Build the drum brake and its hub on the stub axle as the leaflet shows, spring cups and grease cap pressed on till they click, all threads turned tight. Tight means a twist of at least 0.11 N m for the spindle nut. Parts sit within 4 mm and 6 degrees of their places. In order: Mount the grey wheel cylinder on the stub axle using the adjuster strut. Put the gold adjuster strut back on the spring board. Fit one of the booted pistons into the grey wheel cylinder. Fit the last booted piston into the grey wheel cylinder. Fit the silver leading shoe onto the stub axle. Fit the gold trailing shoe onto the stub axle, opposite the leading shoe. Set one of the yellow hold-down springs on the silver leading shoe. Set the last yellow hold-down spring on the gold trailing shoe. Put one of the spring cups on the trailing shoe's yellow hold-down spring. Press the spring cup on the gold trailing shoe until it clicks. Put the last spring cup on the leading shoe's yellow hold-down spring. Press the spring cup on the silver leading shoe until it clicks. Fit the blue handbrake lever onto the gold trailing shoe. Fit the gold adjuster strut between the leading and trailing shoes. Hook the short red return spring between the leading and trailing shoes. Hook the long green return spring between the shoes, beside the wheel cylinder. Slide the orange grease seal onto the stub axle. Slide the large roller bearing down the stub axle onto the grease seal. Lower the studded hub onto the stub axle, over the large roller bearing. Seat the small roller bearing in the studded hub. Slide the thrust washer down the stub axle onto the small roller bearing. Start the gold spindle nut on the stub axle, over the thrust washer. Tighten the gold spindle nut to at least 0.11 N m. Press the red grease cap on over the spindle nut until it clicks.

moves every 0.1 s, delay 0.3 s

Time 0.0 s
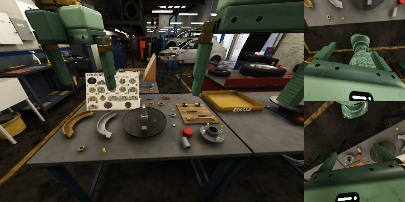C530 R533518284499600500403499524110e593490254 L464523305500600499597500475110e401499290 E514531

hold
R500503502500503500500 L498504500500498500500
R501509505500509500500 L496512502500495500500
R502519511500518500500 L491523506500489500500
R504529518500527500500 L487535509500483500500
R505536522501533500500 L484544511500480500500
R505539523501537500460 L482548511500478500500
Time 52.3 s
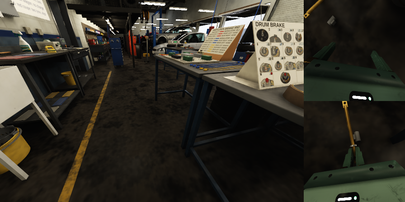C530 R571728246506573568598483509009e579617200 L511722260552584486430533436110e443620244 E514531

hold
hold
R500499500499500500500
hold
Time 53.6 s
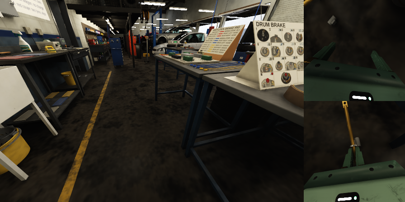C530 R572725248506568573598483508009e580617199 L511722260552584486430533436110e443620245 E514531

B517503500
B519503500
B520503500
B521504500
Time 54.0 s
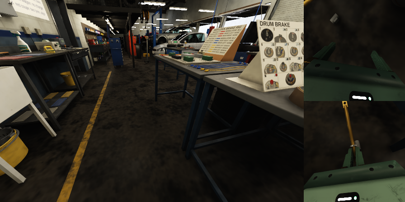C530 R571725248505568573598484508009e580617199 L511722260552584486430533436110e443620244 E514531

B523504500
B524504500
B524504500
B525505500
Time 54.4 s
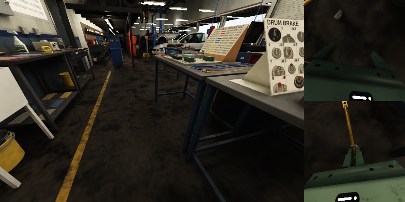C530 R571725248506568573598484508009e580617199 L511722260552584486430533436110e443620244 E514531

B525505500
B525504500
B525504500
B523504500
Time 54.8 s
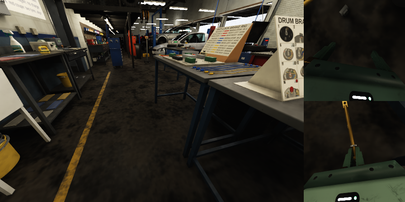C530 R571725248505568573598484508009e580617199 L511722260552584486430533436110e443620245 E514531

B522504500
B522504500
B520504500
B519503500
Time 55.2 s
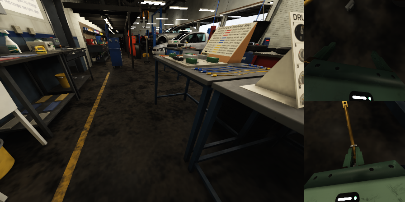C530 R571725248506568573598483508009e580617199 L511722260552584485430533436110e443620244 E514531

B517503500
B514502500
B512502500
B510502500
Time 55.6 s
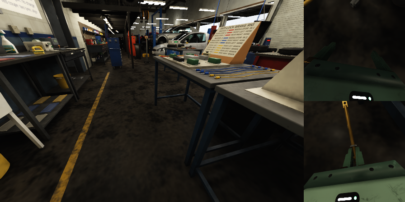C530 R572725248506568573598483508009e580617199 L511722260552584486430533436110e443620244 E514531

B508501500
B505501500
hold
hold
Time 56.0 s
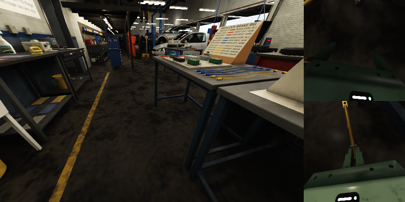C530 R571725248506568573598484508009e580617199 L511722260552584485430533436110e443620244 E514531

hold
R501500481496500500500
R503501462492501500500
R503501455491501500500
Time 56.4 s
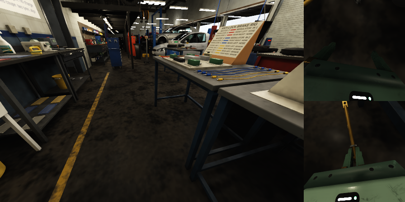C530 R571725248506568573598483508009e580617199 L511722260552584486430533436110e443620244 E514531

R503501455491501500500
R503501456491501500500
R503501456491501500500
R503501456491501500500
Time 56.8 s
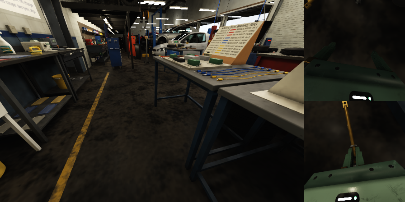C530 R572726235506575565598484509009e585615192 L511722260552584486430533436110e443620244 E514531

R503501455490501500500
R502501456490501500500
R503501456491501499500 L502498499501501500500
R503501456491501499500 L511488496503506502500
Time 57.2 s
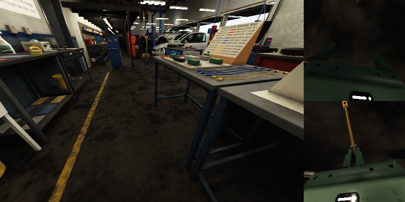C530 R574727215507584554599485509009e589611184 L511722260552584486430533436110e443620244 E514531

R503501456490501500500e503495492 L519477492505512504500
R503500455490501500500 L523472491507514505500
R503500456491500500500 L524472491507514505500
R503501456491500500500 L525472491507514505500e507498511
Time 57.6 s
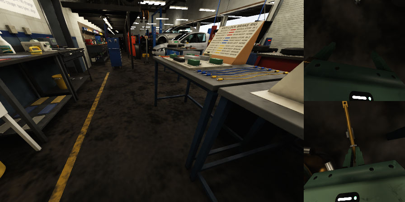C530 R575727196509591541599486510009e590608177 L513720259551585485427533440110e442620244 E514531

R503502458490501500500 L526472490507515505500e511496521
R501505468491501500500 L525472491506515505500e516491532
R500511481492501500500 L525472491506514505500e521487537
R500518493493501500500 L524472491506514505500e527484534
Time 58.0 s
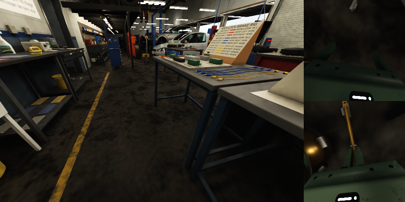C530 R576728176509596527599488511009e590607173 L524708256541590485414532461110e442619247 E514531

R500521503495500500500 L523474491506514505500e529484526
R500517506496500500500 L518479494505511504500e526485520
R500511505497500500500 L512486496503508503500e519488515
R500505502 L505493498e510493508
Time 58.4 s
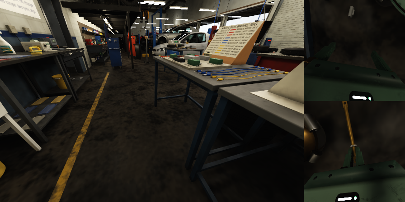C530 R577733166509599514599490511009e585610174 L534695251531594487405528484110e451614261 E514531

L502497499
hold
hold
hold
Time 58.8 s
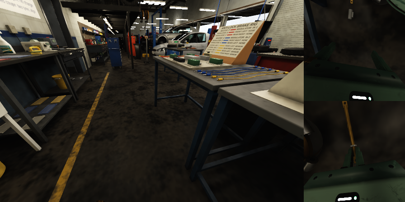C530 R577738168509599510599490511009e578614178 L540689249525596489403525497110e459609267 E514531

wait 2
L487514504497495497500e488501504
L475529509493489495500e476503505
L471534512491487494500e471508499
L472533511491487494500e472510491
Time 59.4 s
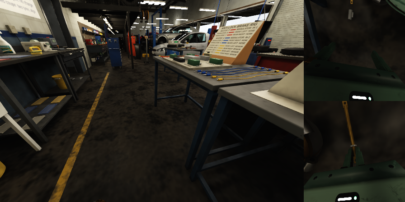C530 R577739168509599510599490511009e578614178 L540689249525596488403525497110e459609267 E514531

L471533510492487494500e476510487
L471533510492488494500
L470534511491488494500
L472531511492488494500
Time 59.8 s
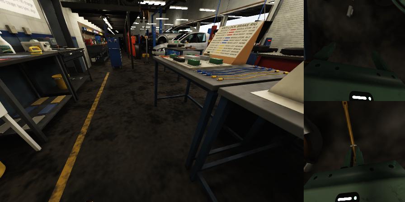C530 R577738168509599510599490511009e578614178 L529703254535592482408531477110e449612266 E514531

L478524509495490495500
L486516506497493497500
L493508503
L498502500
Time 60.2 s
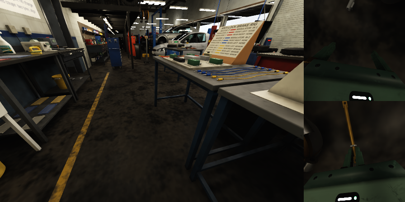C530 R577738168509599510599490511009e578614178 L516717258547586478417534456110e444615260 E514531

L500499500500500500500
hold
hold
hold
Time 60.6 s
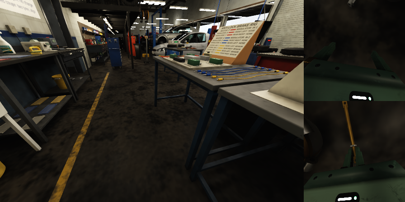C530 R577738168509599510599490511009e578614178 L513722260550584479421535450110e445616257 E514531

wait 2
R501501504
R503503508500498500500
R504503509501497500500
R504503508501498501500
R503503508501498500500
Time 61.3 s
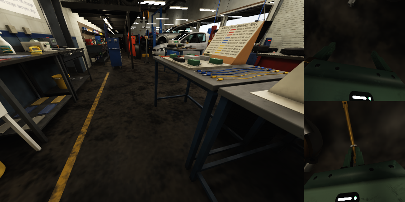C530 R577739168509599510599490511009e578614178 L513721260550584479421535450110e445616257 E514531

R503502509501498500500 L500500500
R502502508
R500502506
R499501505
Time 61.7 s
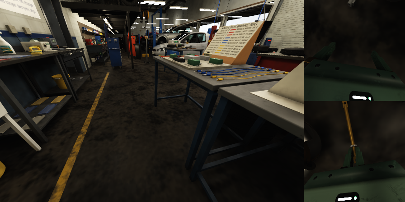C530 R578740172508599511598491515009e576615181 L513721260550584479421535450110e445616257 E514531

R500500505
R500501506
R499501506
R499501506
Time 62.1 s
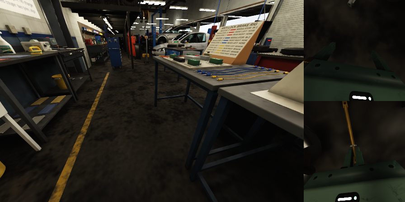C530 R579741175507599511598491516009e575616183 L513722260550584479421535450110e445616257 E514531

R500501506
R499501505
R499501504
R500500505
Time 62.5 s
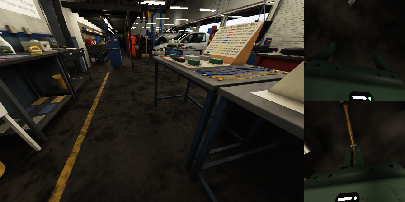C530 R578742178507599511598491516009e575616184 L513722260550584479421535450110e445616257 E514531

R500500505
R499500504
hold
hold
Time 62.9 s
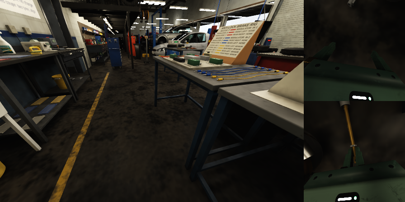C530 R578743180507599511598491516009e574617185 L513722260550584479421535450110e445616257 E514531

hold
hold
hold
R500500501
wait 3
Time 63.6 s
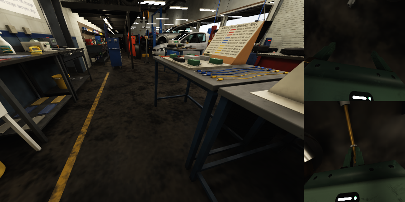C530 R578743181508599511598491516009e574617186 L513722260550584479421535450110e445616257 E514531

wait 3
R500499502502499500500
R499498505504499500500
R499497506505500501500
R500497506505501501500
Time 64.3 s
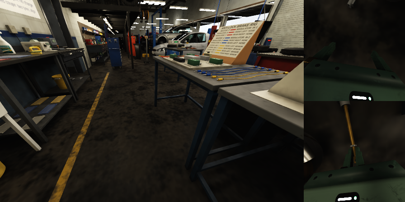C530 R578743181507599511598491516009e574617186 L513722260550584479421535450110e445616257 E514531

R500497506506500501500
R499497506506500501500
R498497506505500501500
R499497506505500500500
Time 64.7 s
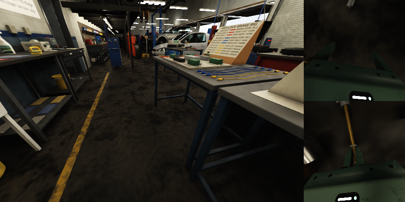C530 R578742183507598517598491515009e574617185 L513722260550584479421535450110e445616257 E514531

hold
hold
hold
hold
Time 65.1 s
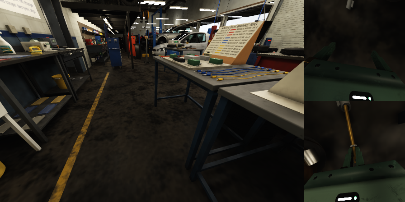C530 R577741186506597524598490515009e573617185 L513722260550584479421535450110e445616257 E514531

hold
hold
R501498500
hold
hold
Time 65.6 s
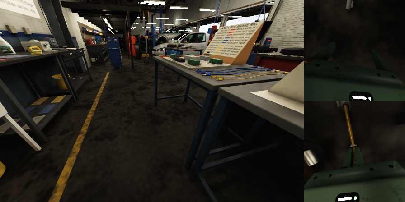C530 R578741186506597525598490515009e573617185 L513722260550584479421535450110e445616257 E514531

hold
hold
hold
hold
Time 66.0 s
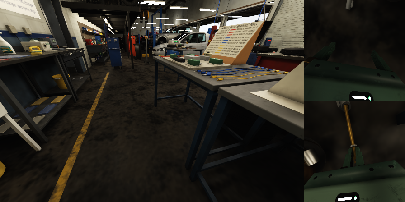C530 R578741186506597525598490515009e574617185 L513722260550584479421535450110e445616257 E514531

hold
R499499503
R498500506502500500500
R498501508
R498501509501500501500
R499501509500501501500
R499501508499501501500
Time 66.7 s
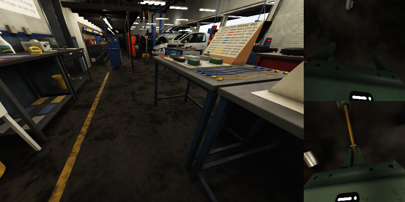C530 R577741187506597525598490515009e573617185 L513722260550584479421535450110e445616257 E514531

R499501509499500501500
R499501509499500502500
R499500509
R499500509500501501500
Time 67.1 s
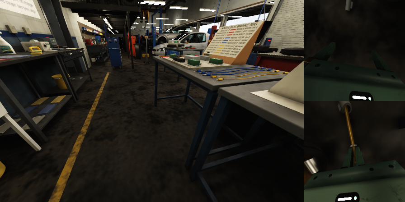C530 R577742191505597524599492514009e573617188 L513722260550584479421535450110e445616257 E514531

R499501509499501501500
R499501510499500501500
R499501510500501502500
R499500510500501502500
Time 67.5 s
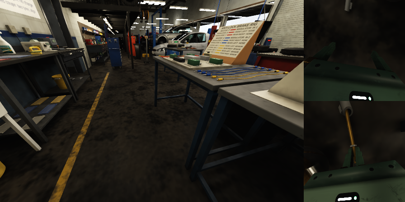C530 R576743194503598522599494514009e575618190 L513722260550584479421535450110e445616257 E514531

R499500510499500501500
R498500511499500501500
R498500511499500501500
R499500511499501502500
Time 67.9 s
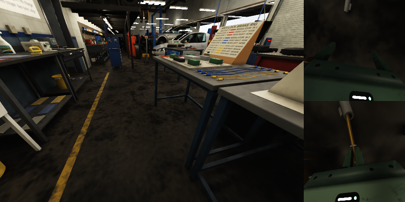C530 R576744199501598520599497513009e575618193 L513722260550584479421535450110e445616257 E514531

R499500511
R499499509500500501500
R499499506
R500499503500500500500
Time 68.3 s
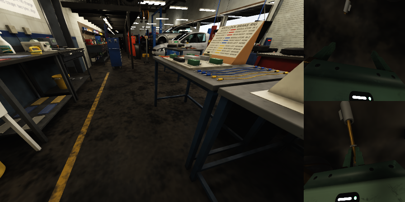C530 R575745203499599516599499513009e575618196 L513722260550584479421535450110e445616257 E514531

hold
hold
hold
hold
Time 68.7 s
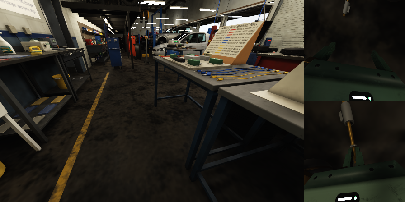C530 R575745206498599515599500512009e576618198 L513722260550584479421535450110e445616257 E514531

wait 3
R499500507499500500500
R498500519500500500500
R495496547509500501500
R491488578521500502500
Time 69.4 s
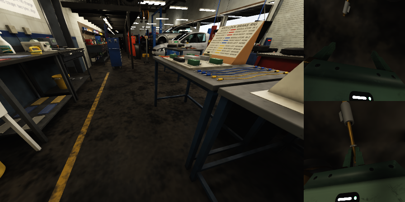C530 R575745206498599515599500512009e576618198 L513722260550584479421535450110e445616257 E514531

R487472612534501504500
R484454633544501506500
R484444625543500506500
R485445600535499505500
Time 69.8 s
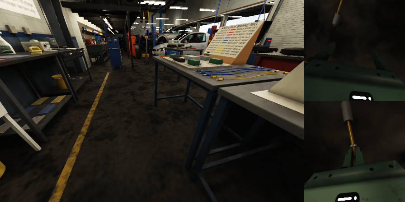C530 R572742232496594534599500512009e575618204 L513722260550584479421535450110e445616257 E514531

R491459566524500503500
R495474538514500502500
R498487517507500501500
R500494506
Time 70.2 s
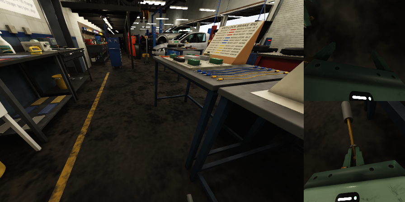C530 R566721281490562578599500512009e574617217 L513722260550584479421535450110e445616257 E514531

hold
hold
hold
hold
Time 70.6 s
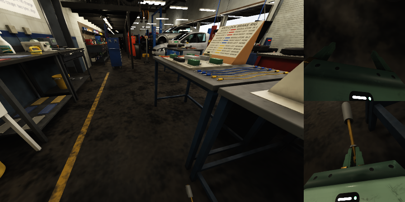C530 R565716288490556582599500512009e571617221 L513722260550584479421535450110e445616257 E514531

hold
hold
hold
hold
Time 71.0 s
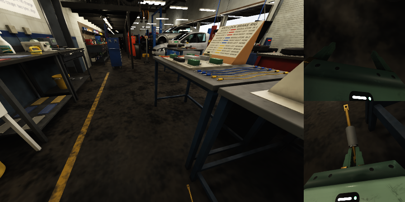C530 R565716288490555583599500512009e571617221 L513722260550584479421535450110e445616257 E514531

B497500500
B489501500
B477502500
B466502500
B456503500
B447504501
